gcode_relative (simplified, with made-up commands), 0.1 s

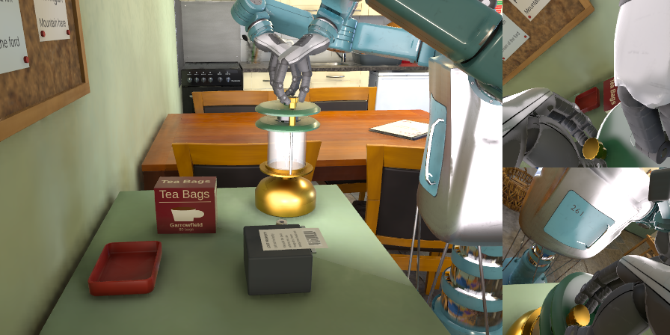R 488 -81 288, -1 0 -100, -87 50 1, 27, tips 15 26 124, 24 68 126, 7 67 125. L 447 28 288, 0 0 -100, -71 -70 -1, 27, tips 15 -26 124, 24 -68 125, 7 -68 126. Base. Camera 312 959 441, 23 -92 -32, -97 -24 0

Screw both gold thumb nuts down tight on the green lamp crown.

T1 G91 G1 X0.1 Y0.0 Z1.0 A-0.3 B-0.6 C-0.5 S21.2
T1 M100 (thumb) -0.2 4.6 0.0
T1 M100 (index) 0.1 -5.4 -1.0
T1 M100 (middle) 0.0 -5.0 0.0
T2 G91 G1 X0.0 Y0.0 Z0.0 A0.0 B0.0 C0.0 S21.5
T2 M100 (thumb) 0.9 -5.2 0.0
T2 M100 (index) 0.0 5.1 0.0
T2 M100 (middle) 0.0 6.1 -1.0
